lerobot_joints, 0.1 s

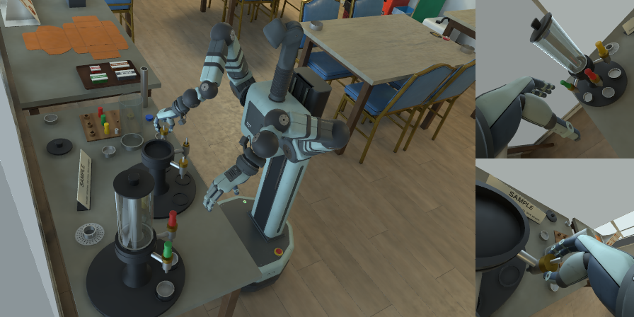R joints 154 1 42 117 60 -20 47, 462 -136 958, 0 0 -100, 72 -69 0, 24, tips 6 22 103, 21 59 105, 5 58 105, -8 34 49. L joints 169 41 27 79 64 -34 -58, 501 400 1140, 0 -1 -100, -100 -6 0, 81, tips 13 10 103, 18 -89 104, 3 -89 105, -11 -90 102. Torso joints 624. Base. Camera 918 996 1939, -45 -60 -66, -87 47 16
{"right_j1.pos": 154.0, "right_j2.pos": 0.7, "right_j3.pos": 42.0, "right_j4.pos": 116.6, "right_j5.pos": 59.6, "right_j6.pos": -20.1, "right_j7.pos": 47.2, "right_grip.pos": 30, "right_thumb_x.pos": 6.0, "right_thumb_y.pos": 21.7, "right_thumb_z.pos": 103.4, "right_index_x.pos": 20.9, "right_index_y.pos": 58.8, "right_index_z.pos": 105.1, "right_middle_x.pos": 4.6, "right_middle_y.pos": 58.1, "right_middle_z.pos": 104.8, "right_ring_x.pos": -8.1, "right_ring_y.pos": 33.5, "right_ring_z.pos": 49.5, "left_j1.pos": 168.6, "left_j2.pos": 41.1, "left_j3.pos": 26.8, "left_j4.pos": 79.4, "left_j5.pos": 64.0, "left_j6.pos": -33.9, "left_j7.pos": -58.1, "left_grip.pos": 100, "left_thumb_x.pos": 12.6, "left_thumb_y.pos": 10.3, "left_thumb_z.pos": 103.3, "left_index_x.pos": 17.8, "left_index_y.pos": -89.0, "left_index_z.pos": 104.3, "left_middle_x.pos": 3.4, "left_middle_y.pos": -89.5, "left_middle_z.pos": 105.3, "left_ring_x.pos": -10.6, "left_ring_y.pos": -90.1, "left_ring_z.pos": 102.1, "t1.pos": 624.2, "forward.pos": 0.0, "left.pos": 0.0, "turn_left.pos": 0.0}

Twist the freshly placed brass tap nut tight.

{"right_j1.pos": 152.7, "right_j2.pos": -2.3, "right_j3.pos": 42.0, "right_j4.pos": 112.9, "right_j5.pos": 62.5, "right_j6.pos": -25.2, "right_j7.pos": 52.1, "right_grip.pos": 11, "right_thumb_x.pos": 17.5, "right_thumb_y.pos": 46.9, "right_thumb_z.pos": 93.8, "right_index_x.pos": 17.9, "right_index_y.pos": 44.8, "right_index_z.pos": 101.1, "right_middle_x.pos": 5.2, "right_middle_y.pos": 45.0, "right_middle_z.pos": 99.8, "right_ring_x.pos": -8.1, "right_ring_y.pos": 34.5, "right_ring_z.pos": 48.0, "left_j1.pos": 168.5, "left_j2.pos": 41.1, "left_j3.pos": 26.8, "left_j4.pos": 79.3, "left_j5.pos": 63.9, "left_j6.pos": -33.9, "left_j7.pos": -58.1, "left_grip.pos": 100, "left_thumb_x.pos": 12.6, "left_thumb_y.pos": 10.3, "left_thumb_z.pos": 103.3, "left_index_x.pos": 17.8, "left_index_y.pos": -89.0, "left_index_z.pos": 104.3, "left_middle_x.pos": 3.4, "left_middle_y.pos": -89.5, "left_middle_z.pos": 105.3, "left_ring_x.pos": -10.6, "left_ring_y.pos": -90.1, "left_ring_z.pos": 102.1, "t1.pos": 624.2, "forward.pos": -0.2, "left.pos": -0.1, "turn_left.pos": 0.0}
